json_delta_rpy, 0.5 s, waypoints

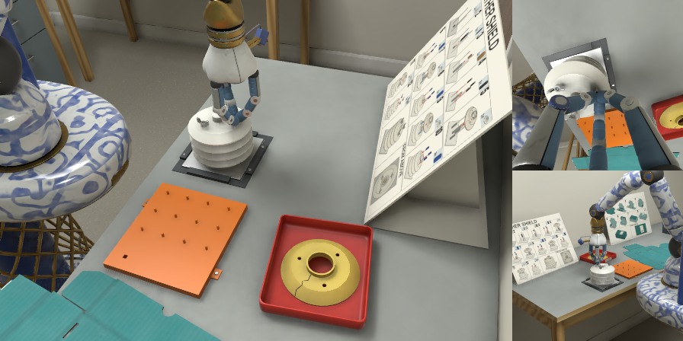R 436 144 105, 1 0 -100, 68 -73 1, 0, tips 0 -8 144, 5 2 145, -5 7 146. Base. Camera 729 -473 614, -28 67 -69, 94 34 -6

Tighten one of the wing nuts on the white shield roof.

{"arm": {"position": {"x": -3.3, "y": 0.2, "z": -2.3}, "rotation": {"roll": 0.2, "pitch": 0.0, "yaw": -68.9}, "thumb": {"thumb_x": 0.0, "thumb_y": 1.0, "thumb_z": 0.0}, "index": {"index_x": -6.0, "index_y": -2.0, "index_z": -3.0}, "middle": {"middle_x": 5.0, "middle_y": -6.0, "middle_z": -4.0}}, "base": {"forward": 0.0, "left": -0.1, "turn_left": 0.0}}
